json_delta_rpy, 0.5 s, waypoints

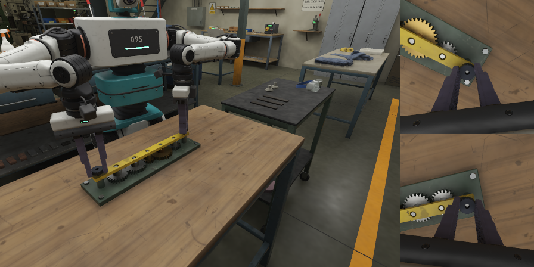R 468 -310 75, 0 0 -100, -23 -97 0, 27. L 420 16 75, 0 0 -100, -71 71 0, 27. Base. Camera 1001 -416 443, -66 58 -48, 66 76 2

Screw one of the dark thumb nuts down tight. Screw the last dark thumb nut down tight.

{"right": {"position": {"x": -1.0, "y": 1.0, "z": 1.0}, "rotation": {"roll": 0.2, "pitch": 0.1, "yaw": -63.0}, "grip": 0.00}, "left": {"position": {"x": 0.1, "y": 0.0, "z": 1.2}, "rotation": {"roll": 0.0, "pitch": 0.0, "yaw": -62.9}, "grip": 0.00}}
